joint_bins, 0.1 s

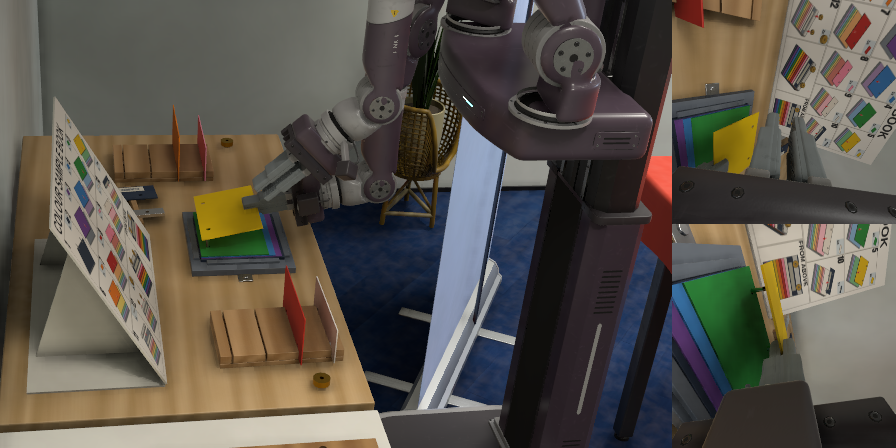R joints -41 63 66 51 41 -78 -90, 489 -4 73, 98 0 -20, 20 0 98, 1. L joints -5 26 41 112 0 -46 -85, 491 152 192, 72 -6 -69, 69 3 72, 13. Torso joints 820. Base. Camera 758 1672 996, -21 -85 -49, -98 20 9

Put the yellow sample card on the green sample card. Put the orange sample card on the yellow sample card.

129 129 128 127 127 128 128 0 128 128 128 128 128 128 128 35 128 128 128 128
